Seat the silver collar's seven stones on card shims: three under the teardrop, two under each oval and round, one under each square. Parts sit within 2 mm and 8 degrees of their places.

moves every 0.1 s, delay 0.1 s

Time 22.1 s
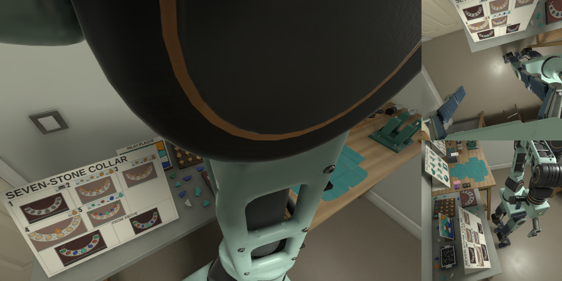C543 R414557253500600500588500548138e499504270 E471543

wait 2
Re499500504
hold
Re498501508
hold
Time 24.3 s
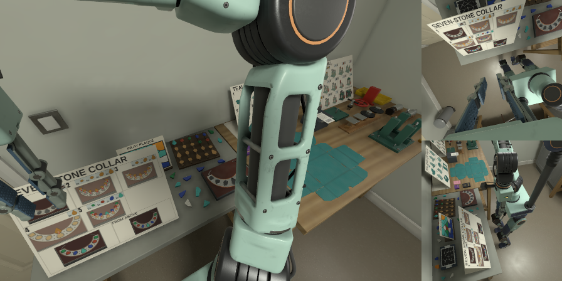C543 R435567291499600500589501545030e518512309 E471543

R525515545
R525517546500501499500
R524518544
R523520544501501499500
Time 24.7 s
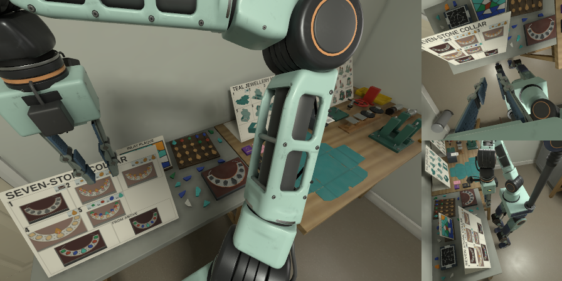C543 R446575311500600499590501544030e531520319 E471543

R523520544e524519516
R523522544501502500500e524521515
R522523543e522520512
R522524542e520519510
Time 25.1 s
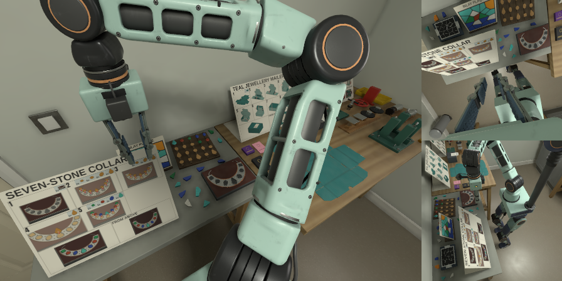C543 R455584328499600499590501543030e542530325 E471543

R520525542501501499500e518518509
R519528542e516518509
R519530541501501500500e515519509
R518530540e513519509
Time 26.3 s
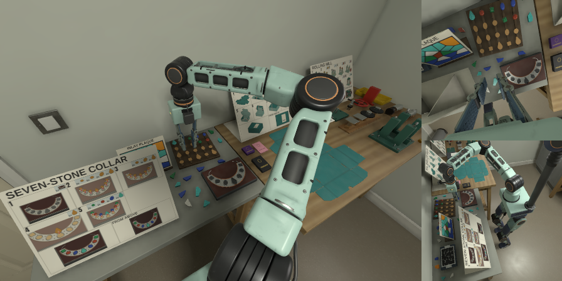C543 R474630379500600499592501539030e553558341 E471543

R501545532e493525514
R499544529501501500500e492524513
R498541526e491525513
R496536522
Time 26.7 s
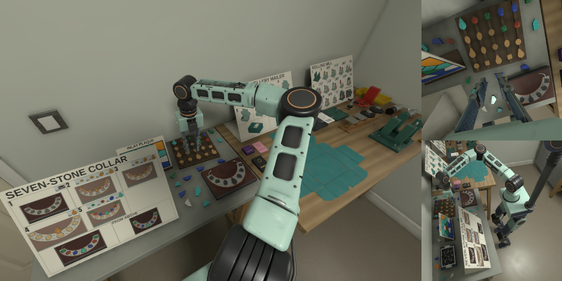C543 R475651393501600499593500538030e550570347 E471543

R495528516502501501500
R496520511
R497514508501501500500
R497509505
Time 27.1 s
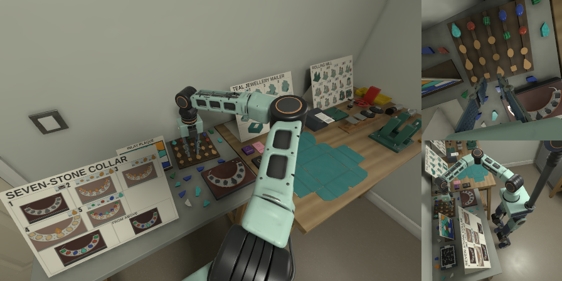C543 R473660397500600500593500537030e546575350 E471543

R498504503
R499502501
R500501501
hold
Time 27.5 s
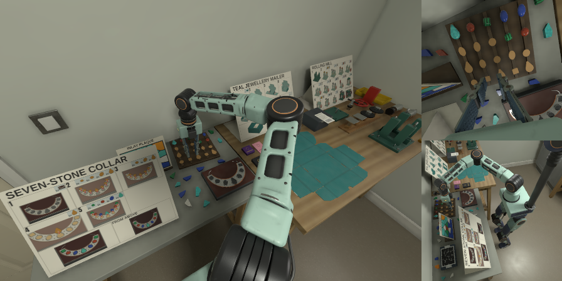C543 R473661398500600500593500537030e546575350 E471543

hold
hold
R497503497500500500493e500505501
R494506494
R493507493500501500500
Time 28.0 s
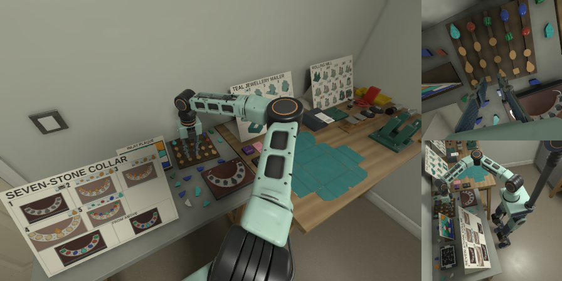C543 R472662397500600500593500537023e546577351 E471543

R494507495
R496506497
R499504499
R500505500
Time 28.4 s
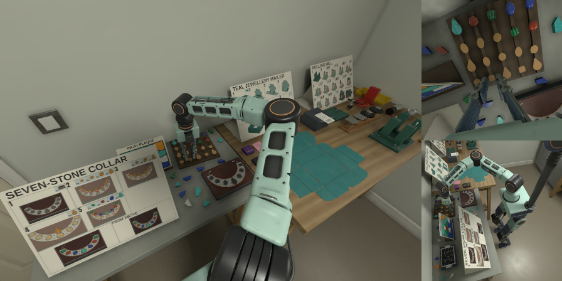C543 R470665395500600500593500536023e545577351 E471543

R500507500
R500507500
R500506500
hold
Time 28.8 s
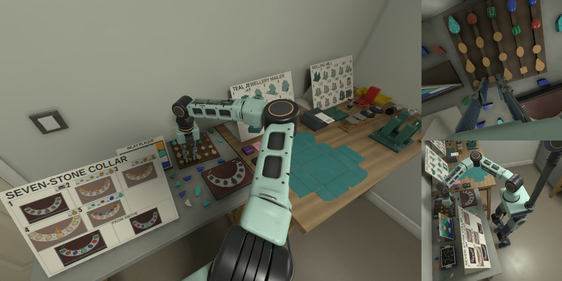C543 R470667395500600500593500536023e544579352 E471543

R500501500
R500500500500501500492
hold
hold
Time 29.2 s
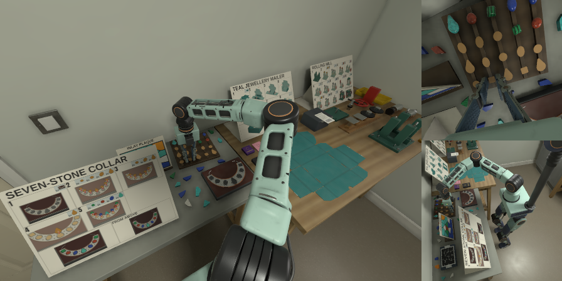C543 R470668395500600500594500535016e544579352 E471543

hold
R500499500
R500495500
R501490499500499500500e504498498
R505486495500498500500
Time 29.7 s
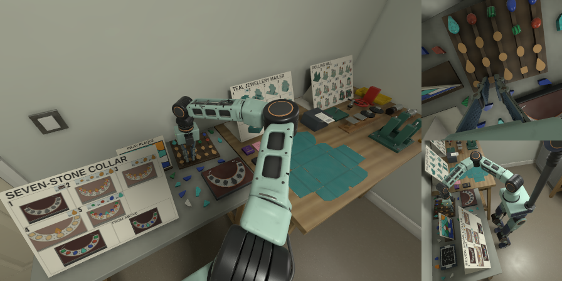C543 R470665395500600500593500536016e545578351 E471543

R510485489500496500500
R517486481500492500500
R525489473500489500500e530491483
R531494466499487500500e536493478
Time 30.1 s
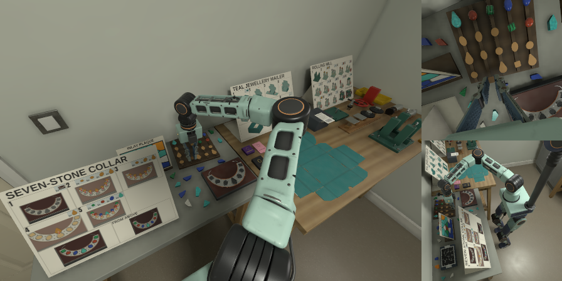C543 R476660389500600501590500544016e554573346 E471543

R534498462499486500500e539495474
R531502465499487499500e533497476
R527504470499488499500e526499479
R521505477499491500500e520499482
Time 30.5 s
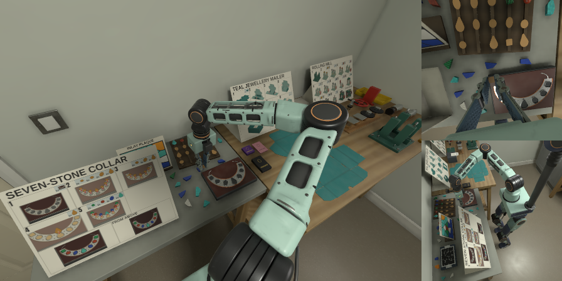C543 R491659372500600501578500563016e569571335 E471543

R516505484499493500500e514501487
R511505489499495499500e509502492
R506505494
R502503497
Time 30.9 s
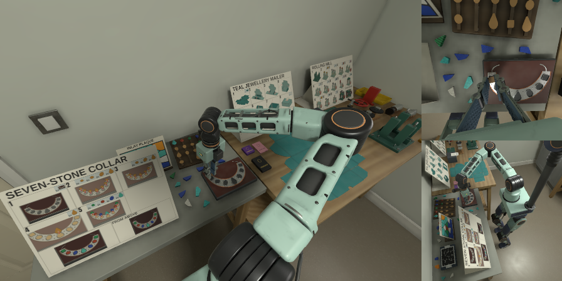C543 R496661367500600501573500568016e574572330 E471543

R501502499
R500501500
hold
hold
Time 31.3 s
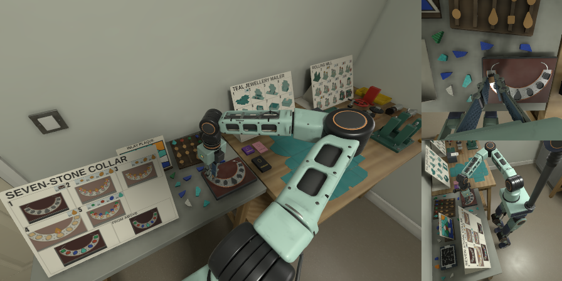C543 R496662366500600500573500568016e574572330 E471543

R499503501500499500500
R499506502
R499506502
R500504501500500500505
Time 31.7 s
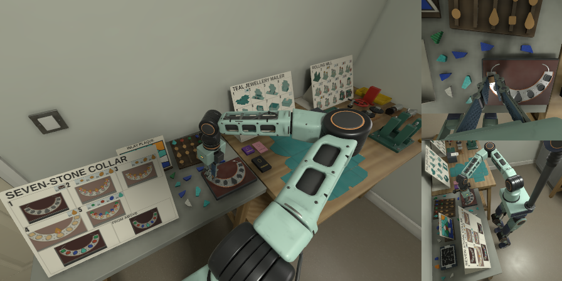C543 R496664367500600500573500569016e574573331 E471543

hold
hold
hold
R500499500
R500496499
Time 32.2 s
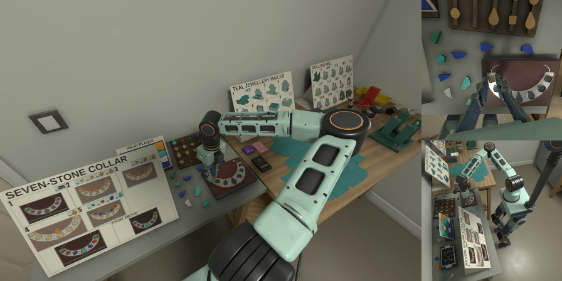C543 R496664367500600500573500569021e574573331 E471543

R499492500
R495490503500502500500
R490491507500503500505e491499508
R482492513500505500500e485501514
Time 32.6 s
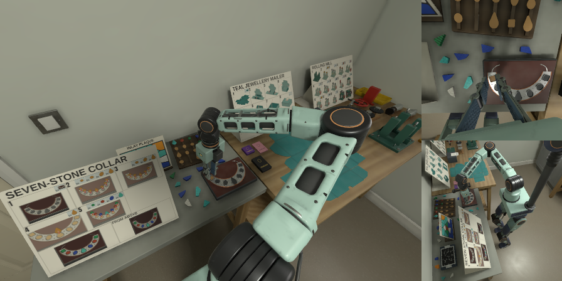C543 R493660369500600500575500566026e572571332 E471543

R474494518500508500500e477500520
R467496522500509500500e470501524
R464499524500510501500e466503525
R463500525500511501500e465503523
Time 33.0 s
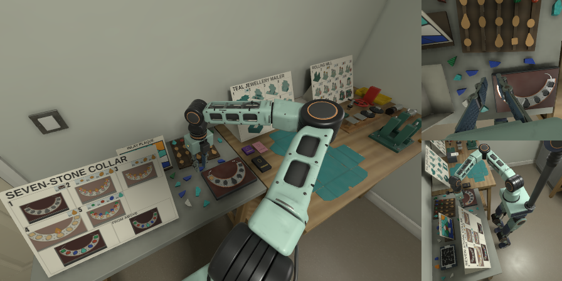C543 R478659379500600499584500554026e559572343 E471543

R463500525501511500500e462504522
R466502522501509500500e467507518
R471504519501508501500
R478506515501507501500
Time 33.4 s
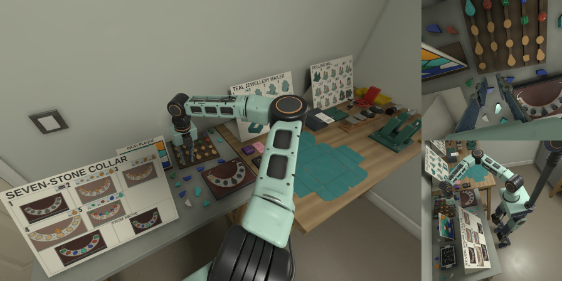C543 R464660388500600499591500542026e544575351 E471543

R484507511501505501500
R490507508
R494506505501501500500
R497504502
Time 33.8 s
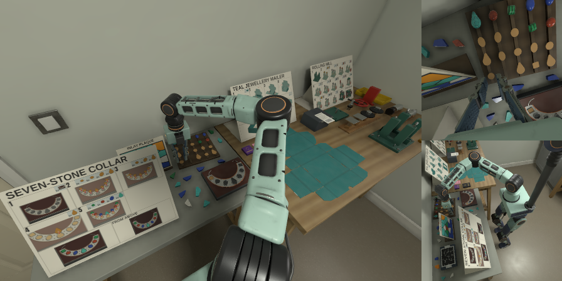C543 R460663391500600500592500539026e538576353 E471543

R500503500
hold
hold
hold
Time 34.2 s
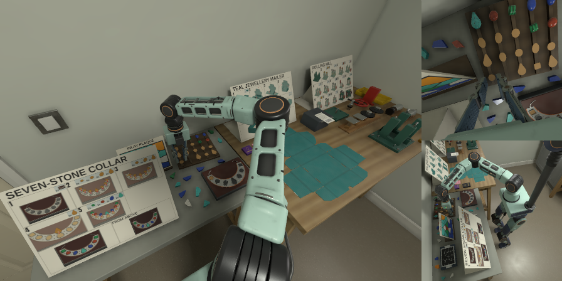C543 R460663391500600500592500539026e538576353 E471543

R500505500
R500510500
R500511500
R500507500e501507501
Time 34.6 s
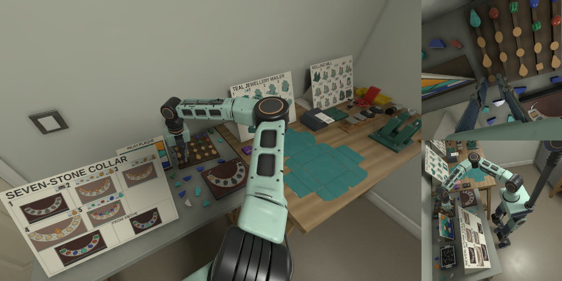C543 R460667391500600500592500539026e538578354 E471543

R500503500
R500501500
hold
R500500500500501500492
hold
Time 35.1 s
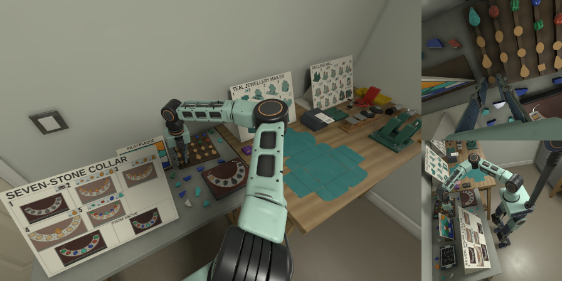C543 R460668391500600500592500538026e538579354 E471543

hold
hold
R500497500500500500497
R500492499
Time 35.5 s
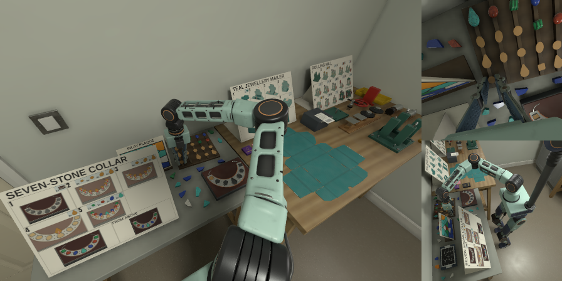C543 R460667391500600500592500538019e538579354 E471543

R503488497500499500496
R509485494500498500509
R517485489500497500500
R526487482499495500500e528492487
